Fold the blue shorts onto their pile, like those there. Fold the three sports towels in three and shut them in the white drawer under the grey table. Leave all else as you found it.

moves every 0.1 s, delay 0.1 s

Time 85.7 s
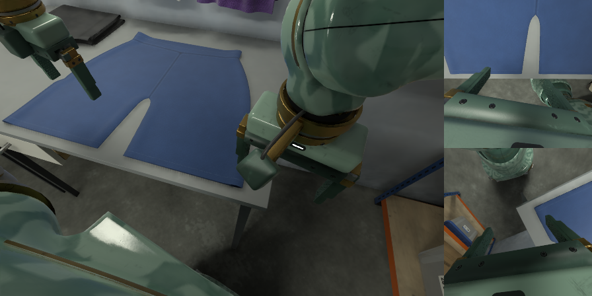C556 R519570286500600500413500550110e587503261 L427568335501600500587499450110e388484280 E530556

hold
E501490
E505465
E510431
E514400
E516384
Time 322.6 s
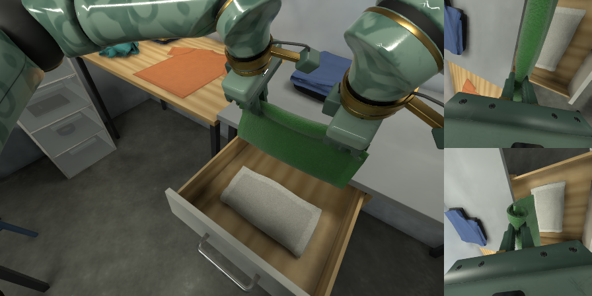C546 R551563316526591533443542429013e600516263 L519563342526591533443542429015e433522326 E522546

hold
R502511503501500499500 L502511503501500499500
R505524507502500498500 L504524506502500498500
R506531509503499497500 L505531509503500498500
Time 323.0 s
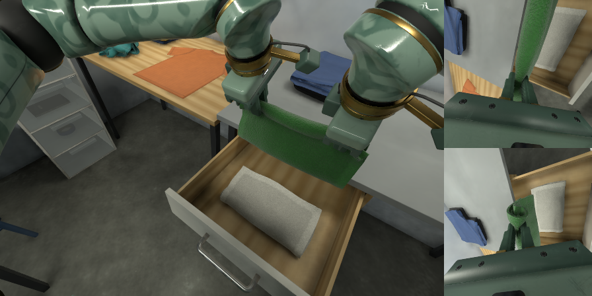C546 R552564317527590534443543430013e601517263 L520564342527590533444543429015e433523327 E522546

R506529509503499498500 L505530509503500498500
R506528508503499498500 L505529507504500498500
R506529508503500498500 L505529507504500498500
R506530508503500497500 L505530508503500498500
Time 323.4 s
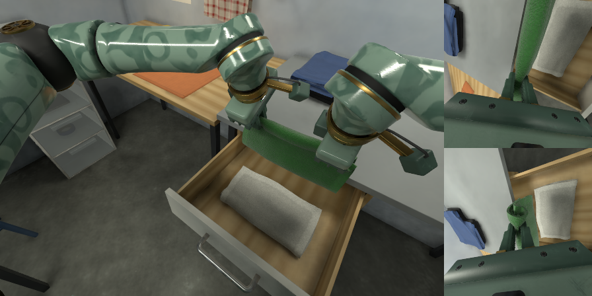C546 R554575320529588537445547431012e601524264 L522576346529589536445546430015e433531328 E522546

R505529508503499497500 L505529508503500498500
R505526507 L505526507503500498500
R505524506502500499500 L504524506
R505523505502500499500 L504523505501500499500
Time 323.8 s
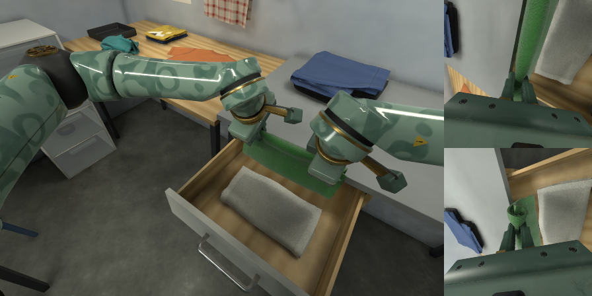C546 R556589324532586540447551432012e601532266 L524589349532586541447552433014e434540328 E522546

R504524504 L504524505501500499500
R504523505502500499500 L504524505502500499500e503513499
R503522504 L503522503e503511499
R498519496500500500500 L497518496500500500500e499509499
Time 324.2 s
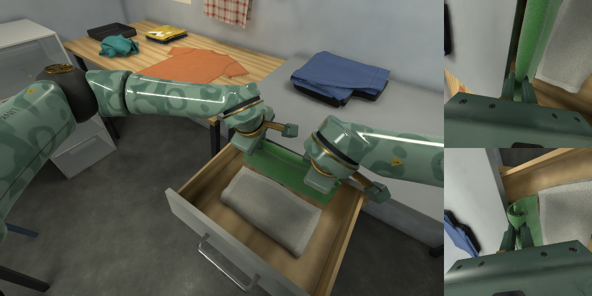C546 R558599326533585542448553434012e601539266 L526600352533585542448553434014e436546328 E522546

R492515488498500501500 L491514489498500501500e495506499
R488512485497500502500 L488512484497500502500
R488512484496500502500 L487512484496500503500
R488513484496500503500 L488513484496500503500
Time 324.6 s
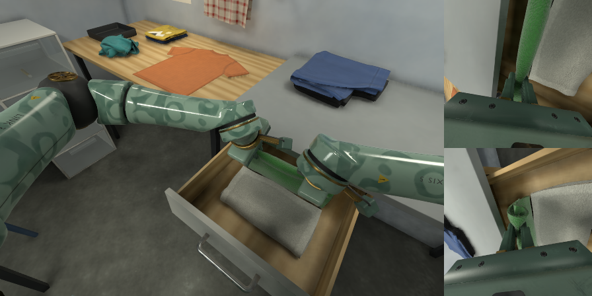C546 R556606323532586541447552433012e600543266 L524606349532585541447552433014e434549327 E522546

R488513484497500503500 L488513485497500503500
R489513485496500503500 L489513486496500504500
R490513487495500503500 L490513486495500504500
R490512488495500504500 L491513488495500504500
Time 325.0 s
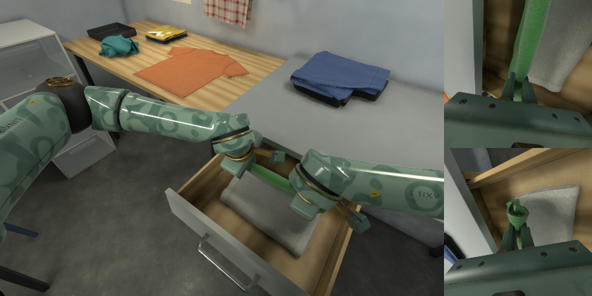C546 R551612317529589536445546430012e599547267 L519612343528589536445546430014e432551327 E522546

R490513488495500504500 L490513488495500504500
R491513488495499504500 L491513488494500504500
R491513488495499504500e500508498 L491513488494500504500
R492512489495500505500e500507498 L492512489495500505500
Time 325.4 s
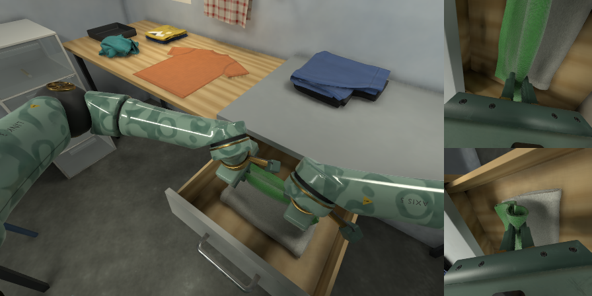C546 R547618312524593529443538427012e599552266 L515617338523593530443538427014e431553326 E522546

R493510491494500505500 L493510491495501505500
R495510492494500504500 L494509492495501504500
R495510493495500504500 L494509492494500504500
R494510492495500504500 L494510492495500504500
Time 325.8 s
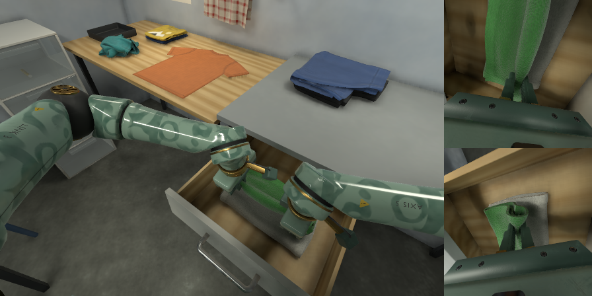C546 R544622309518596522441528424012e599555265 L512622334518596523441529425015e431554326 E522546

R495508493496500504500 L495509493495500504500
R496505495497500502500 L496506495
hold
hold
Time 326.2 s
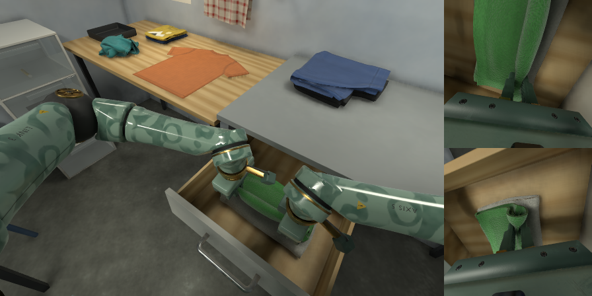C546 R542626306513598517440521423012e599558264 L510626331513598516440521423015e432555326 E522546

hold
hold
hold
R500500499500500500540 L500499499500500500540
R499500498500500500540 L499499498500500500540
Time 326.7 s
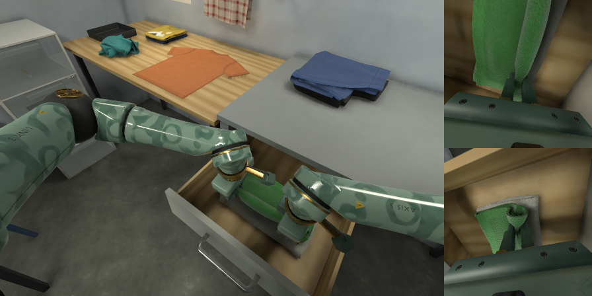C546 R542626306513598516440521423012e598558265 L510626331513598516440521423015e432555326 E522546

R498500496499500501540 L498499497499500501528
R496499495498500502540 L496499495498500502500
R495499494497500503540 L495499494497500502500
R495499493497500503540 L495499493497500502500
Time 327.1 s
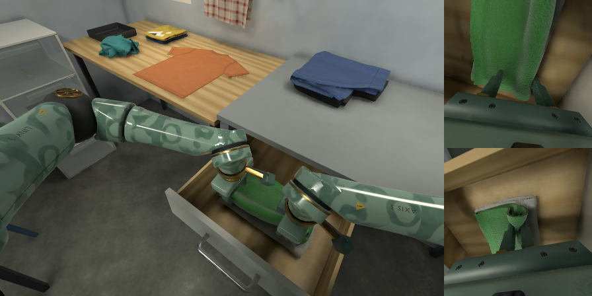C546 R542626305512598516440520423012e599558264 L510626331512598515439520423060e432555326 E522546

R495499493497500502527 L495499493497500502500
R495499493497500502500 L495499493497500503500
R495499493497500502500 L495499493497500503500
R495499494497500502500 L496499494497500502500e501495501
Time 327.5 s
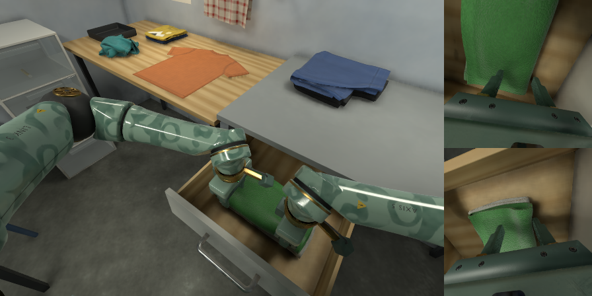C546 R540626303509599511439514422060e599559264 L508626328509599511439515422060e432555326 E522546

R497499496 L497499496
hold
hold
hold
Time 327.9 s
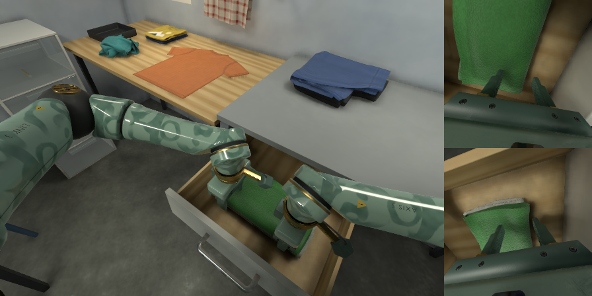C546 R538626301507599508439510422060e599560264 L506626326507599508439510422060e432553326 E522546

hold
R500490499 L500491500
R500482499 L500482500
R499478500 L500477499
R500477500 L500476499
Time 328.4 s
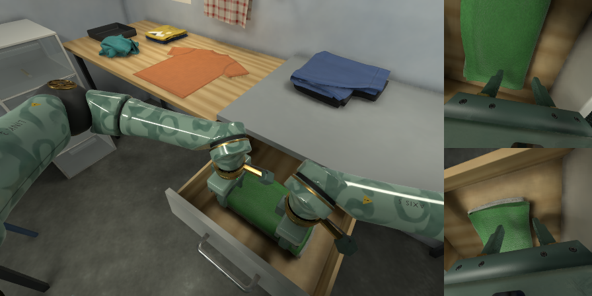C546 R538622301507599508439511422060e599558264 L506622326507599508439511422060e431552326 E522546

R503470503501500500500 L502471504501500499500
R507463506502500499500 L504464507502500499500
R508460507502500498500 L505460509503500498500
R508459506502501498500 L505459509503500498500
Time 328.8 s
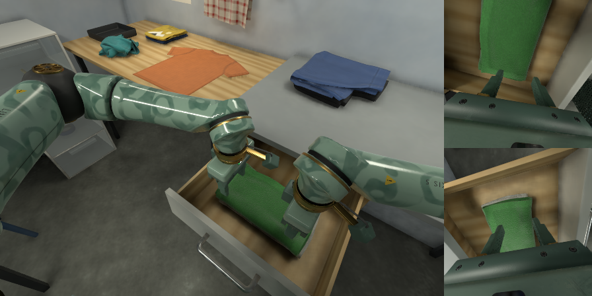C546 R540608302508599510439513422060e601550265 L507608328508599510439513422060e431545327 E522546

R507460507502500498500 L505460510502500498500
R508462507503499497500 L505462510503501499500
R511472509504494495500 L504473512505505499500
R514484511504488492500 L501485513508509500500
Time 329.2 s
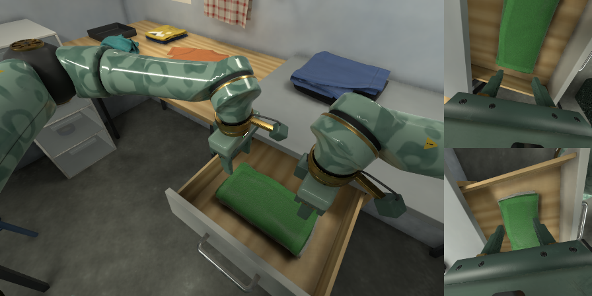C546 R543592305511598514440518422060e602539265 L509592332511598514438518424060e430536328 E522546

R516492513505485490500 L500491515509511500500
R516492513505485490500 L500492516510512500500
R516491512505485490500 L501492515510512500500
R515491512505484491500 L501492514510512501500
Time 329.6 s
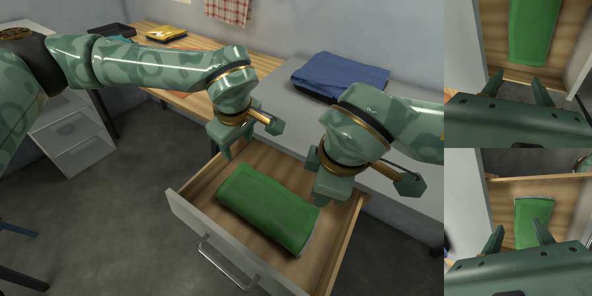C546 R550588311520595524461530413060e603532264 L509589339514596525427527438060e429532327 E522546

R515491513505484491500 L501491514510512501500
R515491513505485490500 L501491515510512500500
R515491513505485490500 L501491515510512500500
R514491513506485491500 L501492515510512500500
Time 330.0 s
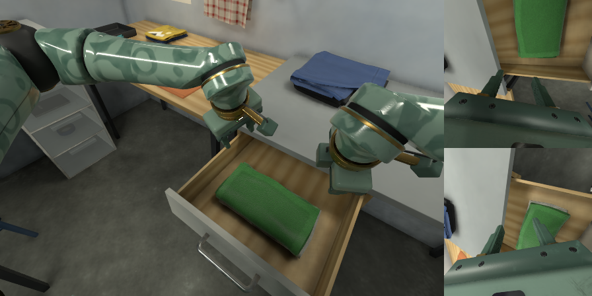C546 R556585316526590536486540409060e605527262 L510585345519592535417534456060e427530327 E522546

R515492512505485491500 L502492514510512500500
R515491512505485491500 L501491514510512500500e494495498
R514491512505485490500 L501491514510512501500e492494498
R514490513506485490500 L501491514510512501500
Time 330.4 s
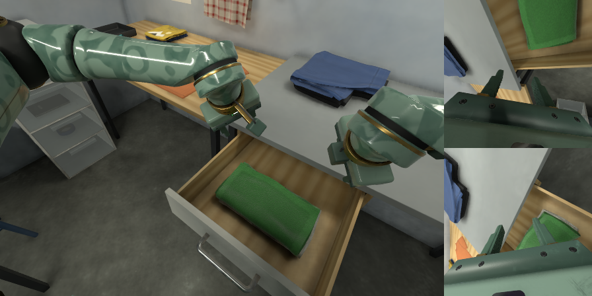C546 R563581322528583548512547412060e608523258 L511582351526586544411539476060e424529326 E522546

R514491512505484491500e507492489 L501491514509512500500
R514491512505484491500e508493488 L501491514509512500500
R513491512505485491500e511498487 L501491514510512500500
R513491512505485491500e510502488 L502492514510512500500
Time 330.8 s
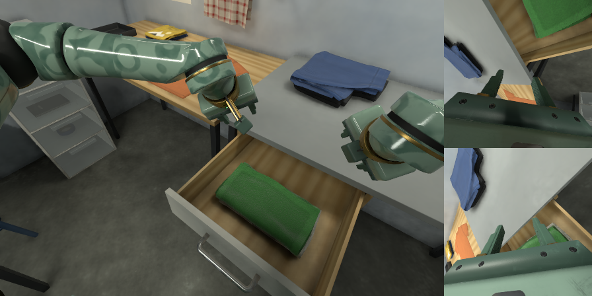C546 R568578327527575560537550422060e611521254 L512578357534580550408540497060e421528325 E522546

R514491513505485490500e511502487 L502491514510512500500
R513490512506485490500e511502486 L502490513510512500500
R513491512506485491500e511501485 L501491513510512500500
R513490512505484491500 L501491513510512500500
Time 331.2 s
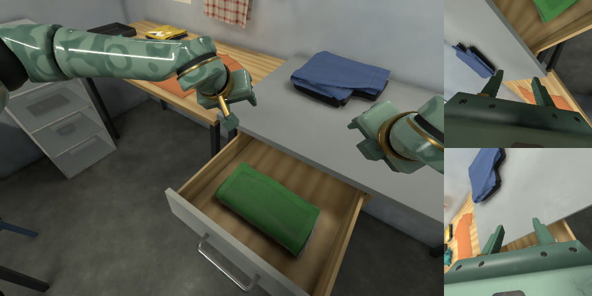C546 R574574332522567571560548436060e616522249 L512575363543572555410539519060e417529324 E522546

R513491512505484491500 L501492513510512500500
R513491512505484491500 L502491514510512500500
R512492512505485491500 L502490513510512500500
R512491512505485490500 L501490513510512500500
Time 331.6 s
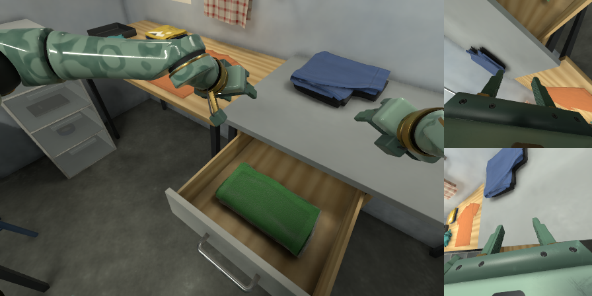C546 R579571338513559579578543455060e620523242 L513572369552564556415534540060e414530323 E522546

R512491511506485490500 L501491513509512500500
R512490511506484491500 L502491512509512501500
R512491511505484491500 L502491512510512501500
R512491511505485491500e503497492 L501491512510512500500
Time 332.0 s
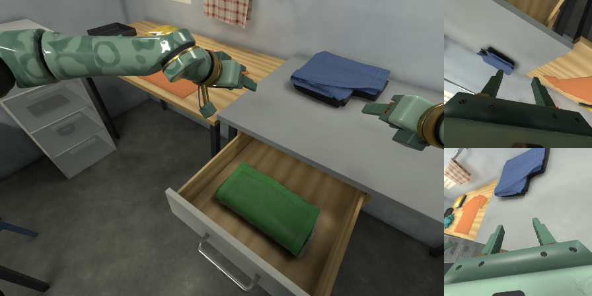C546 R584567343502552585591534477060e623524237 L514568374561557554423527558060e411531322 E522546

R512492511505485491500 L501492512510512500500
R512491511505484491500 L501491512510512500500
R512492510505484491500 L502491511509512500500
R511491510505484491500 L502491512509512500500
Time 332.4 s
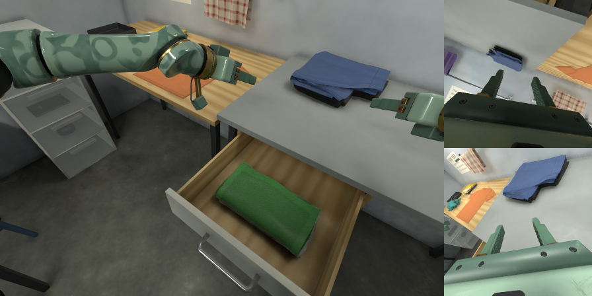C546 R590564348489547588598522500060e624523235 L515565380570550551435517574060e410531322 E522546

R509492510505485491500 L501492512510512500500
R510491511506485491500 L501491512510513500500
R513489511506485490500e474457519 L501491511510512501500
R514487510506486491500e480473516 L501491511509511500500
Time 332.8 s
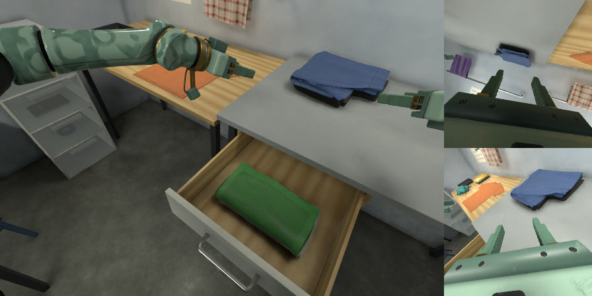C546 R594561352476542588597508523060e620513237 L515561385579543544449506586060e411530322 E522546

R507495504502491494500e491491508 L500495506506507500500
Re499500502
L500498499501501500500
R499500498500500500500
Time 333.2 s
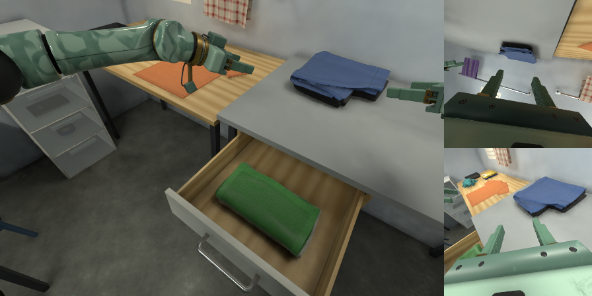C546 R597559354469541586594500534060e615506241 L516559387582541540456500590060e412533323 E522546

hold
hold
R499498500
R498497503502501500500 L500499499
